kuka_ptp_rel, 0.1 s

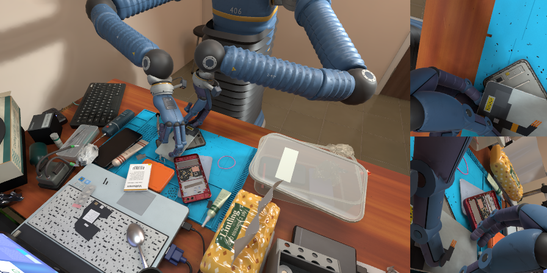R joints 93 21 -91 89 60 -49 9, 850 104 24, 30 -10 -95, 45 89 5, 67, tips 15 1 143, 23 83 142, 6 83 142, -9 32 71. L joints 73 39 -63 109 73 -91 -145, 757 102 36, 62 -43 -66, 64 -22 74, 24, tips 15 -22 144, 24 -61 143, 6 -61 142, -9 -32 71. Torso joints 226. Camera 1224 434 521, -64 -34 -69, -48 88 1

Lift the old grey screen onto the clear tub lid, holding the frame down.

R: GRIP(66.2)
L: PTP_REL {A1 0.00, A2 -0.08, A3 -0.02, A4 -0.08, A5 -0.03, A6 0.01, A7 -0.01}
L: GRIP(23.2)
L: SET_middle({middle_x 1.0, middle_y -0.6, middle_z 0.7})
